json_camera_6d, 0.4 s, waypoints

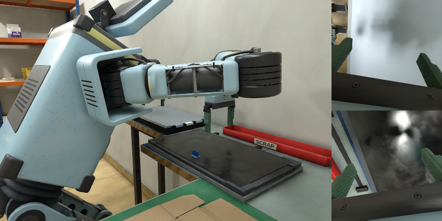R 199 56 853, 2 98 21, -82 14 -56, 110. L -68 -28 1237, 2 98 22, 82 -14 55, 110. Base. Camera 332, -2 -98 -22
{"right": {"position": [0.199, 0.056, 0.853], "rotation": [0.578, 0.161, -0.800, -0.816, 0.142, -0.561], "gripper": 0.110}, "left": {"position": [-0.068, -0.028, 1.237], "rotation": [-0.570, -0.170, 0.804, 0.822, -0.137, 0.553], "gripper": 0.110}, "base": [0.000, 0.000, 0.000]}

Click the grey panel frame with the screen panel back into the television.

{"right": {"position": [0.251, 0.077, 0.715], "rotation": [0.578, 0.160, -0.801, -0.816, 0.133, -0.562], "gripper": 0.110}, "left": {"position": [-0.012, -0.006, 1.096], "rotation": [-0.569, -0.165, 0.806, 0.822, -0.136, 0.553], "gripper": 0.110}, "base": [0.000, 0.000, 0.000]}
